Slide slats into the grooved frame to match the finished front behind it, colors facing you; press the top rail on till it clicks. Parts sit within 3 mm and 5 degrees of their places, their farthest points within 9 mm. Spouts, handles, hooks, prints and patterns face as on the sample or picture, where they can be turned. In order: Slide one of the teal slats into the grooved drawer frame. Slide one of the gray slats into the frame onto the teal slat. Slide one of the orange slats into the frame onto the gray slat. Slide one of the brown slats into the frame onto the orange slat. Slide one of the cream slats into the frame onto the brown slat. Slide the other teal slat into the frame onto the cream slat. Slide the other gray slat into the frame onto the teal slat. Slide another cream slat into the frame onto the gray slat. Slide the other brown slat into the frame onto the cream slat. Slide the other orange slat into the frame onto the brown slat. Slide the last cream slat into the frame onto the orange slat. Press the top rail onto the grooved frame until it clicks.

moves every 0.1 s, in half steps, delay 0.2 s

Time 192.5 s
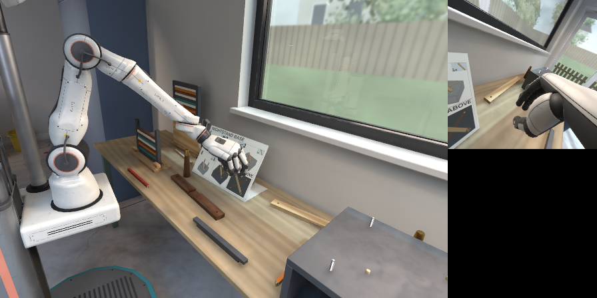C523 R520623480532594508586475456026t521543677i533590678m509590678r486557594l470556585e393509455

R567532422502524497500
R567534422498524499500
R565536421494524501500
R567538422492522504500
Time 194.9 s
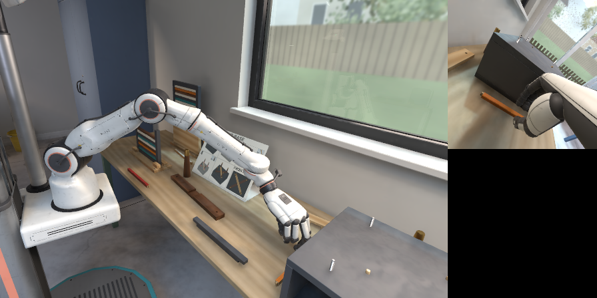C523 R567655419511599487565483426026t521543677i533590678m509590678r486557594l470556585e445547447

R494508508519500515500
R494506506513500509500
R495500504507500504500
R499498502
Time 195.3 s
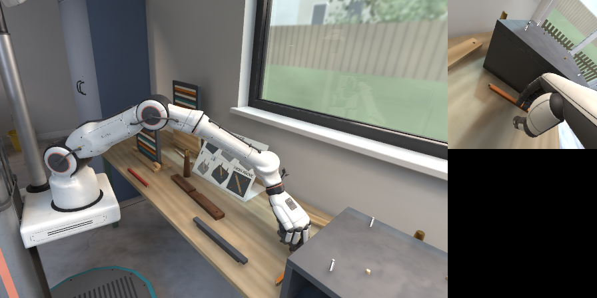C523 R565659422496600503567505426026t521543677i533590678m509590678r486557594l470556585e447551444

hold
hold
hold
hold
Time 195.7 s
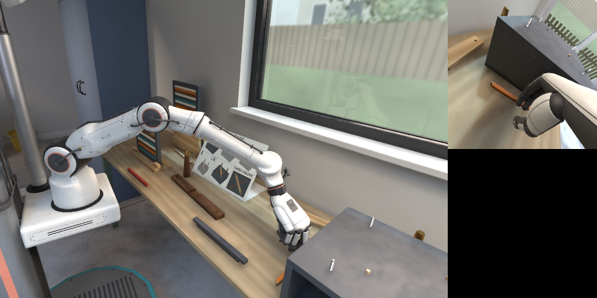C523 R565659423494600506567509426026t521543677i533590678m509590678r486557594l470556585e448552443

R496496502
R493496503
hold
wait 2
Rt503522497i497509500m497508499
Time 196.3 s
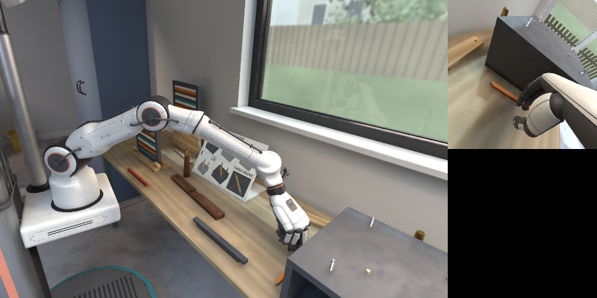C523 R565659423494600506567509426026t521543677i533590678m509590678r486557594l470556585e447551443

Rt506536485i497516502m497511501
Rt507536484i496516502m498514503
Rt507533480i498516501m499515503
Rt507529476i499516501m500514502
Rt506525476i500516500m500512500
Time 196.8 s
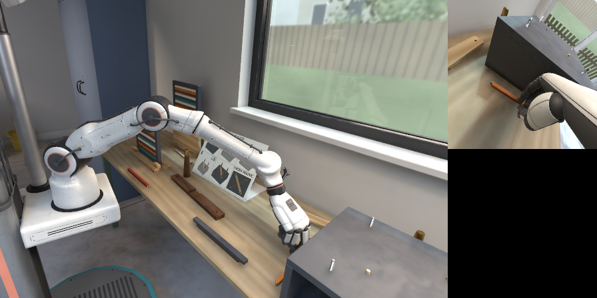C523 R565659423494600506567509426005t527577664i530605680m506602679r486557594l470556585e447551443

Rt505520479i501516499m500512500
Rt504514485i501516498m500512499
Rt502509491i501513498m500512499
Rt501505495i500507499m500511498
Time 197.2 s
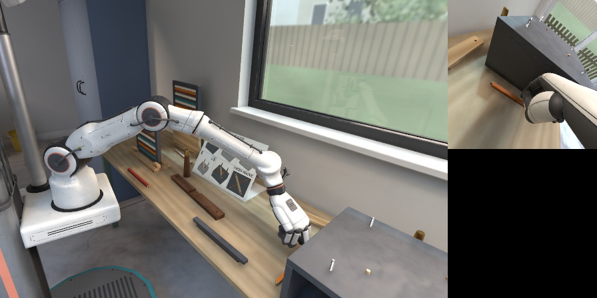C523 R565659423494600506567509426000t535609637i529627680m506619681r486557594l470556585e447551443

Rm500512498
Rm500509498
hold
R499506502t501503496
